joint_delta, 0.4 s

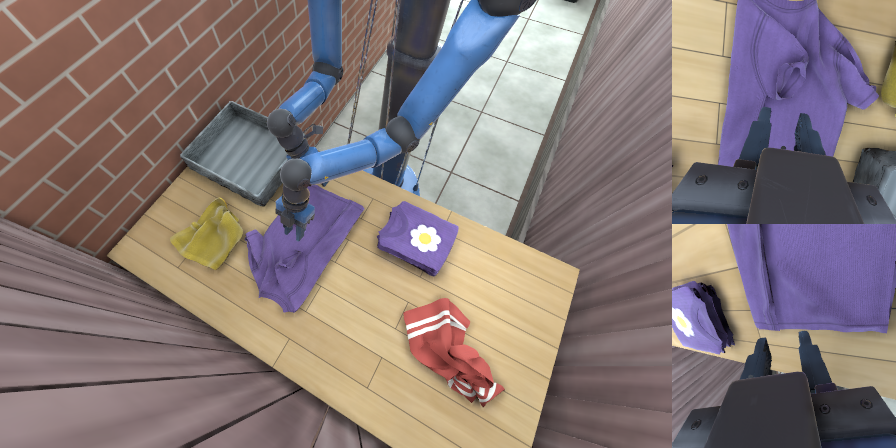R joints -8 -6 116 29 -103 16, 391 -67 129, 2 48 -88, 1 -88 -48, 34. L joints -29 25 81 -8 -91 28, 586 -31 146, 30 0 -96, 0 -100 0, 30. Torso joints 752. Base. Camera 816 274 977, -34 -23 -91, -51 86 -3

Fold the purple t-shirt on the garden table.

R564570485370422415501 L539417619530419463504 B500500500
